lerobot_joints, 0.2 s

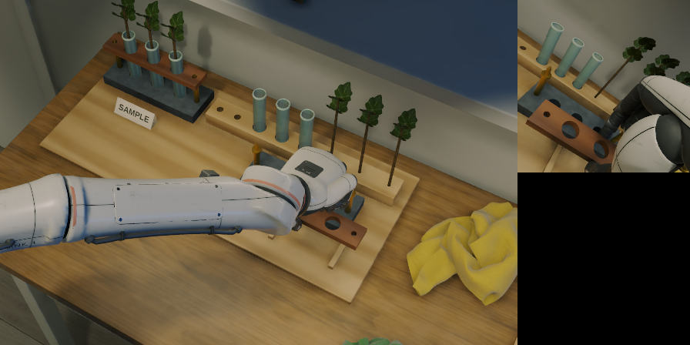R joints 56 22 91 30 46 -78, 535 -490 98, 9 -3 -100, 95 -29 10, 21, tips 21 37 176, 21 95 178, 9 64 89, -15 61 79, -31 59 72. Torso joints 428. Camera -172 -603 1194, 56 15 -81, 26 -97 0
{"j1.pos": 55.6, "j2.pos": 22.1, "j3.pos": 91.1, "j4.pos": 30.4, "j5.pos": 45.6, "j6.pos": -77.8, "grip.pos": 15, "thumb_x.pos": 21.0, "thumb_y.pos": 37.4, "thumb_z.pos": 176.3, "index_x.pos": 21.2, "index_y.pos": 94.8, "index_z.pos": 177.7, "middle_x.pos": 9.2, "middle_y.pos": 63.9, "middle_z.pos": 88.9, "ring_x.pos": -14.6, "ring_y.pos": 60.5, "ring_z.pos": 79.5, "little_x.pos": -31.1, "little_y.pos": 59.1, "little_z.pos": 72.0, "t1.pos": 427.7}

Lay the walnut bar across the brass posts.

{"j1.pos": 52.3, "j2.pos": 22.8, "j3.pos": 86.1, "j4.pos": 25.1, "j5.pos": 47.6, "j6.pos": -70.9, "grip.pos": 4, "thumb_x.pos": 22.4, "thumb_y.pos": 57.0, "thumb_z.pos": 171.4, "index_x.pos": 23.8, "index_y.pos": 77.0, "index_z.pos": 172.9, "middle_x.pos": 9.2, "middle_y.pos": 64.0, "middle_z.pos": 88.8, "ring_x.pos": -14.9, "ring_y.pos": 61.0, "ring_z.pos": 79.1, "little_x.pos": -30.4, "little_y.pos": 59.1, "little_z.pos": 72.0, "t1.pos": 427.6}
